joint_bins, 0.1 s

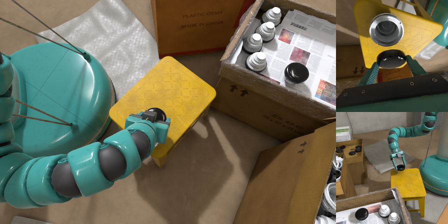R joints 45 2 30 32 -79 32 118, 417 -302 358, 29 49 -82, -86 51 0, 76. Torso joints 236. Camera 400 -499 967, 10 32 -94, 96 -29 0

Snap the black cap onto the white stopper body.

133 128 129 127 131 128 123 152 128
